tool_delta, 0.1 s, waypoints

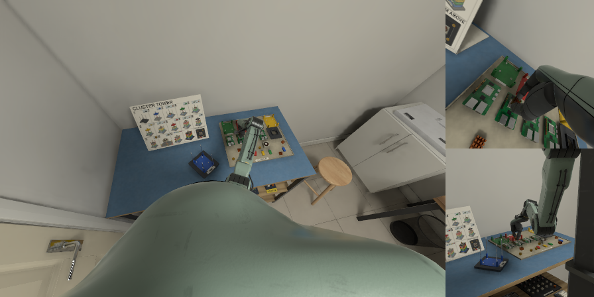R 126 815 627, 0 100 0, -18 1 98, 4, tips 24 40 148, 21 73 150, 8 54 76, -14 52 68. Base. Camera 870, 0 85 53, 100 0 0

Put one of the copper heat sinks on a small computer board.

R501504506500500497496t503529488i505471488m500500500r500499500 B500500500
